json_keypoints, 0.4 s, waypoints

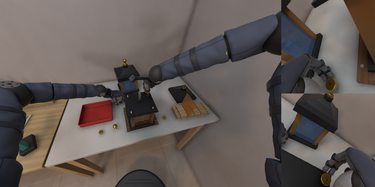R 560 -39 182, 1 0 -100, 99 13 1, 31, tips 15 23 125, 24 69 126, 6 70 125, -10 40 66, -22 39 60. L 613 159 15, 1 -1 -100, -78 63 -1, 34, tips 15 -22 125, 24 -71 126, 6 -71 126, -10 -40 66, -21 -39 60. Base. Head 0 45. Camera 131 0 590, 71 0 -70, 0 -100 0
{"right": {"points": [559.7, -39.2, 301.5, 535.1, -42.1, 181.3, 585.8, -35.4, 181.7], "thumb": [15.2, 23.4, 124.6], "index": [23.7, 69.5, 125.7], "middle": [6.4, 69.5, 125.1], "ring": [-10.3, 40.4, 66.0], "little": [-21.6, 39.1, 59.7]}, "left": {"points": [611.7, 160.3, 135.3, 591.9, 176.3, 14.9, 634.1, 142.3, 15.7], "thumb": [14.9, -21.8, 124.6], "index": [24.1, -71.1, 125.8], "middle": [6.2, -71.2, 125.6], "ring": [-9.6, -39.9, 66.1], "little": [-21.4, -39.2, 59.6]}, "base": [0.0, 0.0, 0.000], "head": [0.001, 0.782]}

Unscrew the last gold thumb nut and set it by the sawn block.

{"right": {"points": [560.9, -39.2, 300.5, 542.6, -22.2, 180.5, 580.8, -55.6, 180.6], "thumb": [15.4, 23.2, 124.6], "middle": [6.4, 69.6, 125.0], "ring": [-10.4, 40.3, 65.2], "little": [-21.4, 39.1, 59.9]}, "left": {"points": [611.8, 160.5, 134.3, 592.1, 176.4, 13.9, 634.5, 142.2, 14.8], "thumb": [15.4, -21.4, 124.8], "index": [24.1, -71.5, 125.8], "middle": [6.2, -71.8, 125.8], "ring": [-9.7, -40.1, 65.8], "little": [-21.2, -39.3, 59.3]}, "head": [0.002, 0.783]}
